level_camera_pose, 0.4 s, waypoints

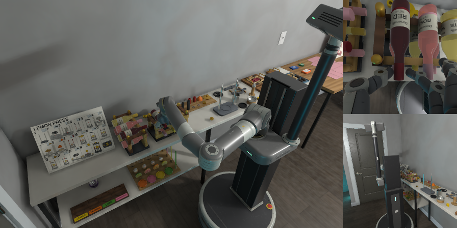R -57 963 1112, -8 90 43, 86 -15 49, 27, tips 0 -27 175, 30 95 176, 0 23 177, -30 95 176. Base. Camera 1906, -1 62 79, 100 1 0
R486741528492590543586485549027t500500500i500500500m500500500r500500500 B500500500

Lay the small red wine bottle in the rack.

R487732526492590543586485549042t500490501i500523486m500510501r500522487
